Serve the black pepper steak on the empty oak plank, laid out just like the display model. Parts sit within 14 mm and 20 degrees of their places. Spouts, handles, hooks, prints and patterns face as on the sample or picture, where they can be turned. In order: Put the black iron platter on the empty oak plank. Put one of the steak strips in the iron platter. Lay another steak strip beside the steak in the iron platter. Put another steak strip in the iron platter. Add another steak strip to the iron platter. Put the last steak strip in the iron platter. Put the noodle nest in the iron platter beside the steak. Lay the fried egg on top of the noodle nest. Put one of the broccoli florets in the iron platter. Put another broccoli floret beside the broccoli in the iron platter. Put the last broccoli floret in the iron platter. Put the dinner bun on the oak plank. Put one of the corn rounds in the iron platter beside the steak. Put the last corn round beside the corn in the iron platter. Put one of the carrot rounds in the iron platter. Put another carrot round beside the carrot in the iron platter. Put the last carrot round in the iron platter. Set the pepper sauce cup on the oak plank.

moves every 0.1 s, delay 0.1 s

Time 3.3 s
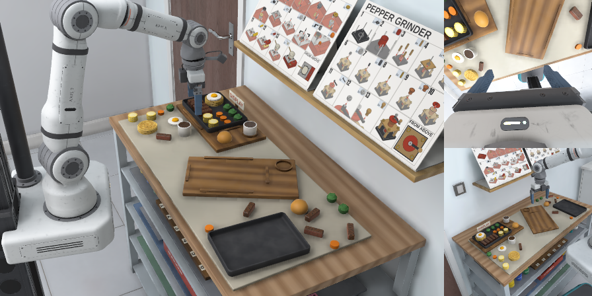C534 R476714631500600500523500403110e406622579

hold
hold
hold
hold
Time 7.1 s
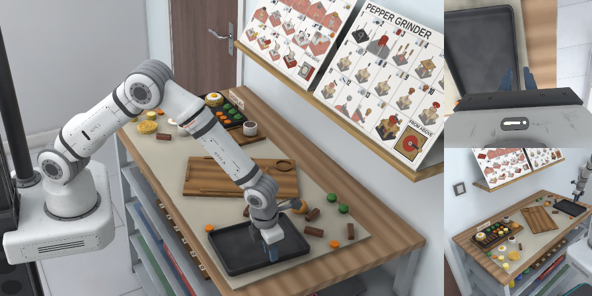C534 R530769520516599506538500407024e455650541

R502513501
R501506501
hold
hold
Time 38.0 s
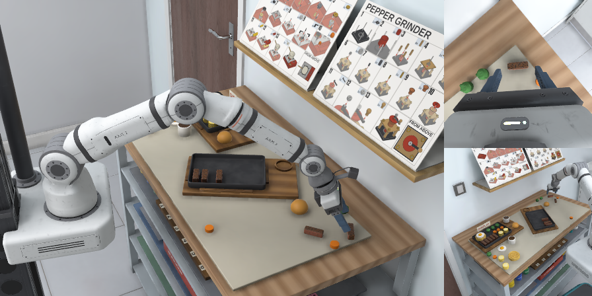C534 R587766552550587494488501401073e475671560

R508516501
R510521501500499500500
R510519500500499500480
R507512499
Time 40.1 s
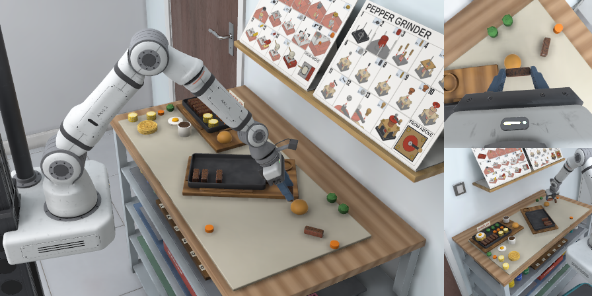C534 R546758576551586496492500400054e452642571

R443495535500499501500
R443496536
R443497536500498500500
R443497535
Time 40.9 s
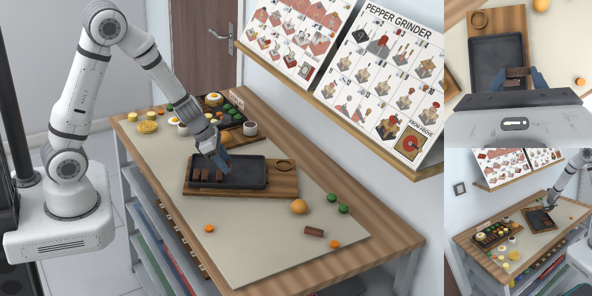C534 R499755605551586498495500400054e423627582

R475515517
R491516508
R499511501
hold
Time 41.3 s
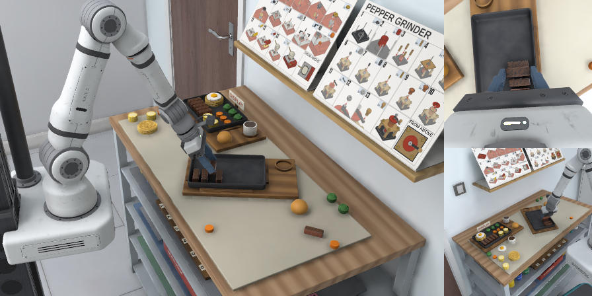C534 R490760611550587498495500400054e422628588

hold
R500500500
hold
hold
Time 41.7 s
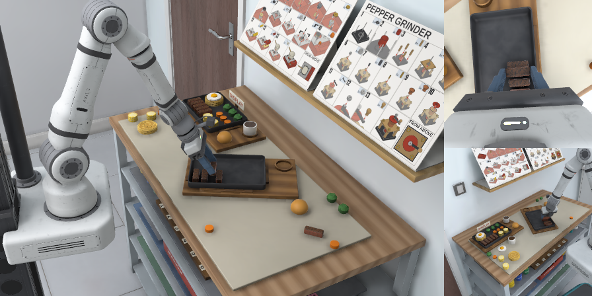C534 R490761611550587498495500400054e422628588

R500505500
R499510500
R500516501
R500517501
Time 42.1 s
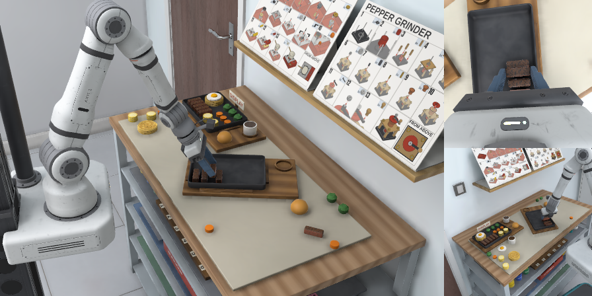C534 R490764611550587498495500400054e424629589

R500515500
R500510500500499500510
R500505500500499500505
hold
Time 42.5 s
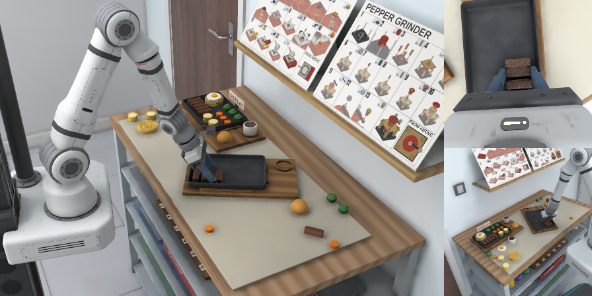C534 R490769611550587498496500400054e429632592

R500501500500500500500
hold
hold
hold
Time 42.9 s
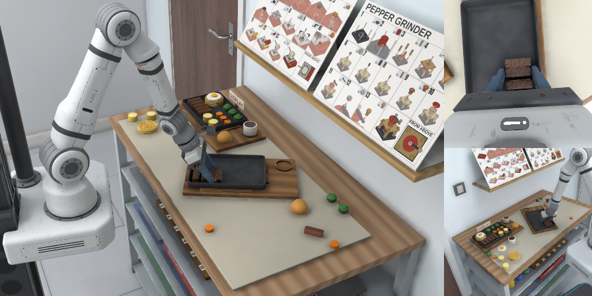C534 R490769611550587498496500400059e430632593

R500491500
R500482499
R502474496500498501500
R505471493500496502500
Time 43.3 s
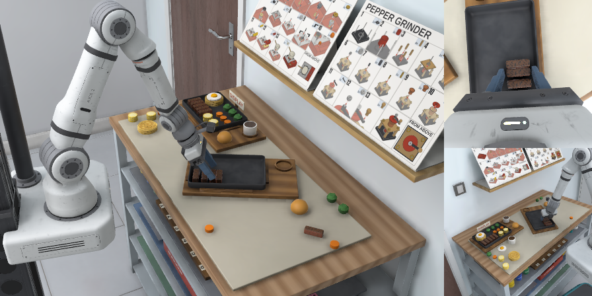C534 R490765611550587498496500400059e427630591

R508469493500494503500
R509473492499493503503
R512482490499493503500
R515490488499493504500
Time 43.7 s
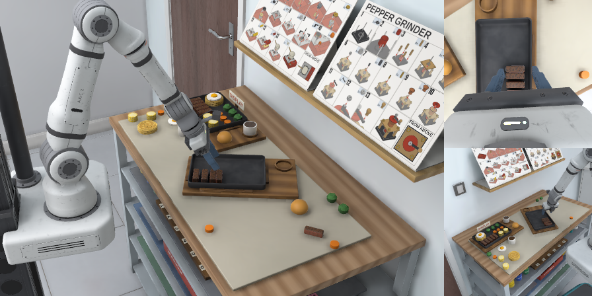C534 R493753608547588502505500400062e418625582

R517492486499493504500
R517491487500492503500
R516491487500492503500
R518493485499491504500
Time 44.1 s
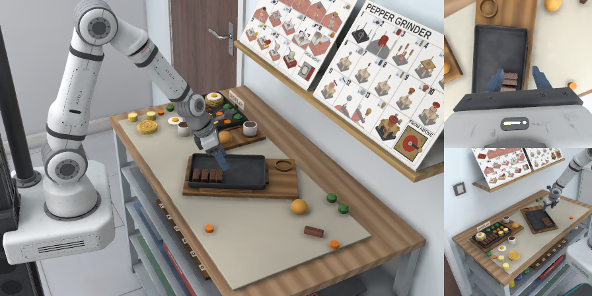C534 R501749602543590507515500401062e419625578

R522497483498489505503
R524499482499488505500
R525499481499488504500
R530500477498485505500
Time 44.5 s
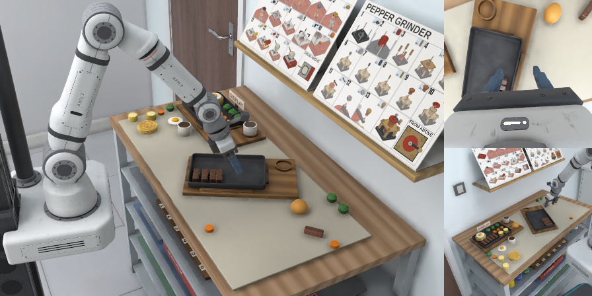C534 R510748595535593511529500404065e424626575

R540504468496478508500
R550508461494473510505
R553511458493472510500
R552511459492472508503
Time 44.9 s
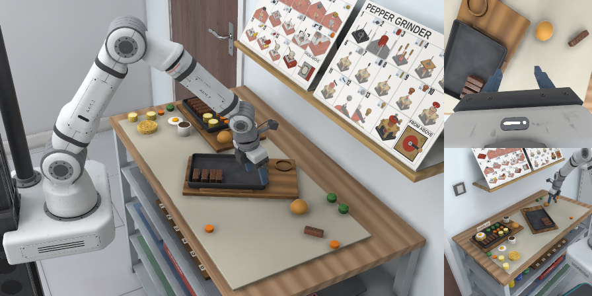C534 R527750581520597514557500418070e439633570

R552512459492473507500
R553514458491475506500
R553516458491477505500
R549518461492480504500
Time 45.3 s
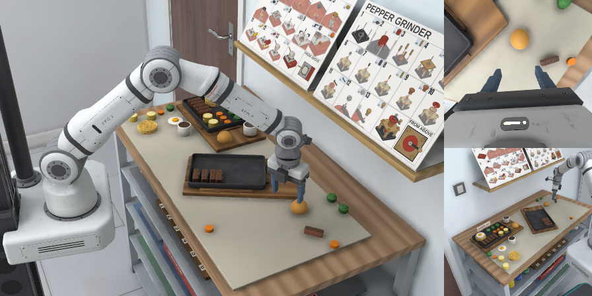C534 R548756564505600508583501444073e460650564

R543521467494484502500
R532522476495489501500
R517520488
R506514497499498499500
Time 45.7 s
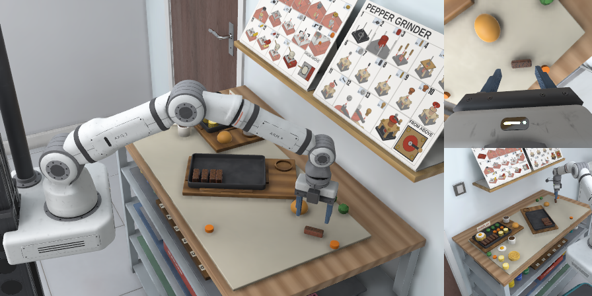C534 R563765552499600501593501463073e476672559

R501507500
hold
hold
hold
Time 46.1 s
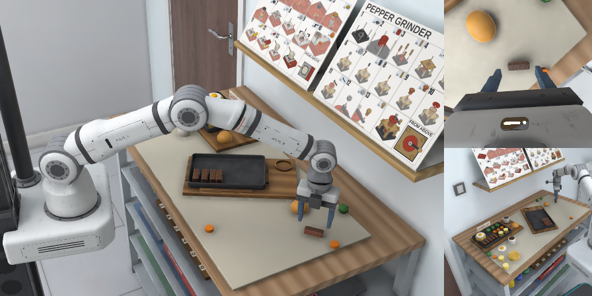C534 R564768551500600501593500464073e477675558

R500499500
hold
R500499500
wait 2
R500499500
hold
R500500500
R500507499
R500515499499501500500
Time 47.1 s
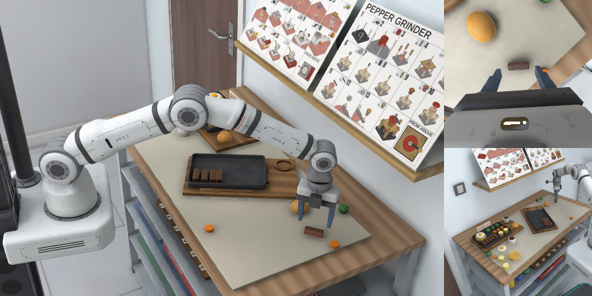C534 R564768551500600500593500464073e477675558

R500520499
R500519500500500500480
R500513500
R500507499
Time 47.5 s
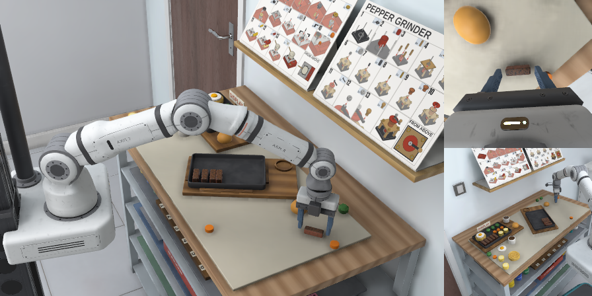C534 R564775551500600500593500463067e479678558

hold
hold
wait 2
R499491500500501500496
R497482503500502500500
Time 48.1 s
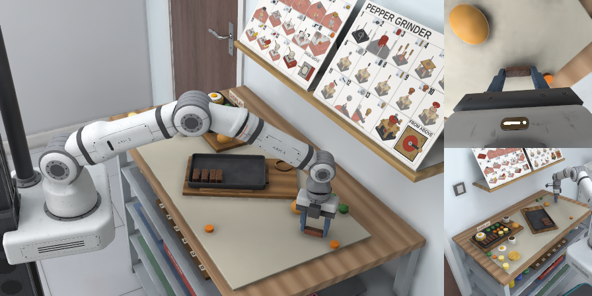C534 R564776551500600500593500463055e479679558

R486473513500507500500
R473470525500513500506
R461472535500519500500
R455478540500524501506
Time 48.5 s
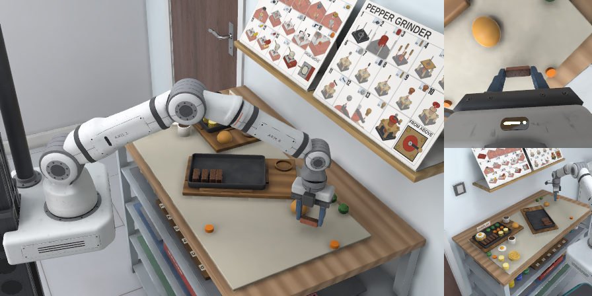C534 R559767556500600500589500454054e474669561

R452485544500527501500
R452488545501529501500
R451490545501530501500
R451491544501531501500
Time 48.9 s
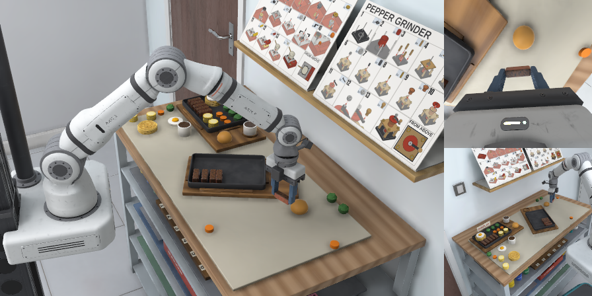C534 R540760573500600500566499425054e461651570

R451493545500531500500
R451494545500530500500
R451496545501528501500
R452498544501526501500
